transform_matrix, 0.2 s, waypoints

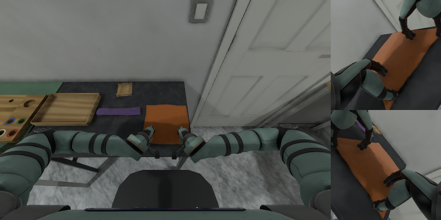R 335 -79 810, 4 1 -100, 99 16 4, 50, tips 13 7 105, 18 70 106, 3 69 106. L 340 71 809, 4 -1 -100, -98 20 -4, 51, tips 13 -8 105, 17 -74 105, 4 -71 105. Base. Head 0 50. Camera 119 0 1386, 56 0 -83, 0 -100 0
right matrix: -0.157 0.987 0.040 0.335 0.988 0.157 0.007 -0.079 0.001 0.040 -0.999 0.810; gripper: 0.050; thumb: 0.013 0.007 0.105; index: 0.018 0.070 0.106; middle: 0.003 0.069 0.106
left matrix: -0.198 -0.979 0.038 0.340 -0.980 0.198 -0.008 0.071 0.000 -0.039 -0.999 0.809; gripper: 0.051; thumb: 0.013 -0.008 0.105; index: 0.017 -0.074 0.105; middle: 0.004 -0.071 0.105
base: 0.000 0.000 0.000
head: -0.001 0.874

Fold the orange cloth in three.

right matrix: -0.158 0.987 0.039 0.335 0.987 0.158 0.008 -0.080 0.002 0.040 -0.999 0.794; gripper: 0.034; thumb: 0.013 0.012 0.105; index: 0.018 0.062 0.106; middle: 0.003 0.061 0.106
left matrix: -0.199 -0.979 0.037 0.339 -0.980 0.199 -0.010 0.070 0.003 -0.039 -0.999 0.793; gripper: 0.030; thumb: 0.013 -0.019 0.105; index: 0.017 -0.061 0.105; middle: 0.003 -0.059 0.105
head: 0.002 0.872
